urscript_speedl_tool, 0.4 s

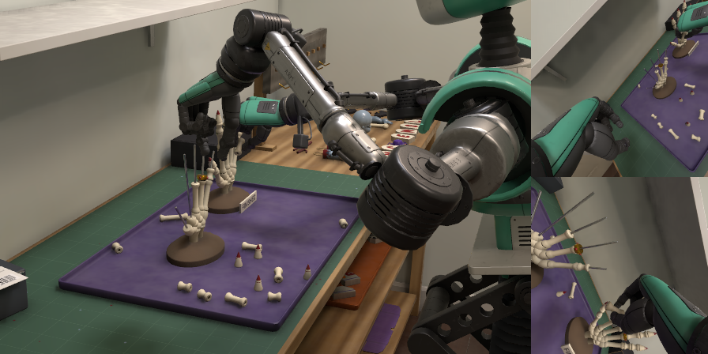R -42 452 1614, -34 76 55, -92 -39 -2, 1, tips 16 35 124, 16 56 126, 7 45 62, -10 43 56, -22 42 51. L -71 341 1179, 0 100 0, 78 0 -63, 10, tips 15 -29 125, 15 -65 126, 6 -43 74, -10 -41 66, -22 -39 60. Base. Camera 644, 1 31 95, 100 -3 0

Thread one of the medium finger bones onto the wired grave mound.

speedl(in_tool([0.065, 0.103, -0.133, -0.46, -0.37, -0.42]), a=5) # right
rq_move(255) # right
set_thumb([0.000, 0.000, 0.000]) # right
set_index([0.000, 0.000, 0.000]) # right
set_middle([0.000, 0.000, 0.000]) # right
set_ring([0.000, 0.000, 0.000]) # right
set_little([0.000, 0.000, 0.000]) # right
speedl(in_tool([0.000, 0.000, 0.000, 0.00, 0.00, 0.00]), a=5) # left
rq_move(227) # left
set_thumb([0.000, 0.000, 0.000]) # left
set_index([0.000, 0.000, 0.000]) # left
set_middle([0.000, 0.000, 0.000]) # left
set_ring([0.000, 0.000, 0.000]) # left
set_little([0.000, 0.000, 0.000]) # left
set_base([0.000, 0.000, 0.000])
